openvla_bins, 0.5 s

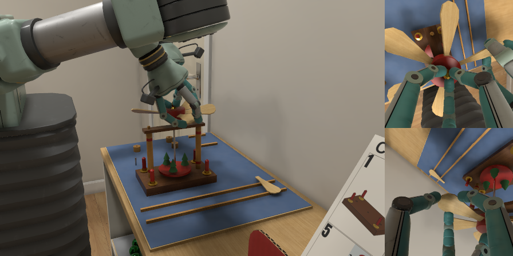R -1 -26 769, 50 76 42, -51 -13 85, 33, tips 0 -23 146, 22 13 146, -22 12 146. L -49 -68 852, 18 98 9, 59 -3 -81, 8, tips 0 9 145, 12 -6 146, -12 -6 146. Base. Camera 447, 0 -95 -32

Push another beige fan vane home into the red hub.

124 127 136 128 128 128 34 128 128 128 128 128 128 128 128 128 128 128 128 128 128 128 0 128 128 128 128 128 128 128 128 128 128 128 128
